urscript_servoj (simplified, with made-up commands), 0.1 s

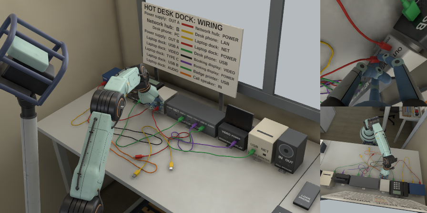R joints -27 30 66 -22 55 37, 638 244 45, 37 -5 -93, 93 -2 37, 26, tips 0 29 102, 12 12 149, -11 13 148. Torso joints 41. Base. Camera -497 -860 1179, 59 56 -58, 65 -76 -7
servoj([-0.4675, 0.5185, 1.1566, -0.3789, 0.9546, 0.6409])
rq_move(209)
set_thumb([0.000, 0.029, 0.102])
set_index([0.012, 0.012, 0.149])
set_middle([-0.011, 0.013, 0.148])
set_torso([0.041])
set_base([0.000, 0.000, 0.0000])

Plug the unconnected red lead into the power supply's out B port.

servoj([-0.4683, 0.5164, 1.1607, -0.3821, 0.9516, 0.6437])
rq_move(215)
set_thumb([0.000, 0.029, 0.103])
set_index([-0.005, 0.015, 0.142])
set_middle([0.007, 0.011, 0.140])
